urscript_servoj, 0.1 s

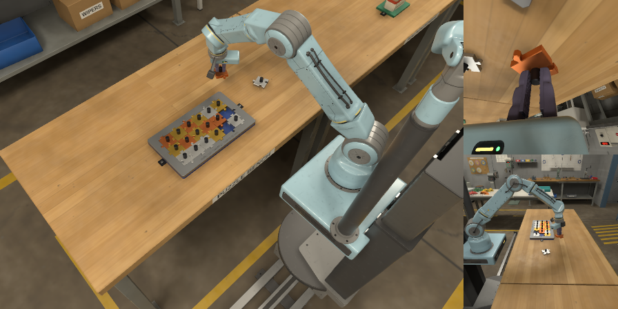R joints -18 43 -16 85 -12 55 36, 659 63 89, 12 -13 -98, 71 70 -1, 13. Torso joints 502. Base. Camera -117 735 1060, 39 -38 -84, -68 -73 1
servoj([-0.3209, 0.7453, -0.2772, 1.4819, -0.2035, 0.9643, 0.6262])
rq_move(208)
set_torso([0.502])
set_base([0.000, 0.000, 0.0000])

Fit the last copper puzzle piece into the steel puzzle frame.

servoj([-0.4281, 0.7244, -0.3685, 1.5472, -0.1753, 0.9885, 0.8679])
rq_move(254)
